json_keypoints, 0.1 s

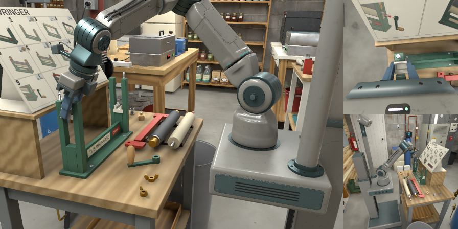R 563 257 198, 40 0 -91, 1 -100 0, 32. Base. Camera 92 895 461, 25 -91 -34, -96 -27 2
{"arm": {"points": [514.3, 256.4, 307.8, 562.7, 282.5, 198.0, 563.0, 230.5, 198.1]}, "base": [0.0, 0.0, 0.000]}

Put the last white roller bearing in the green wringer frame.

{"arm": {"points": [488.0, 257.3, 286.4, 561.3, 282.2, 191.2, 561.5, 231.6, 191.6]}}
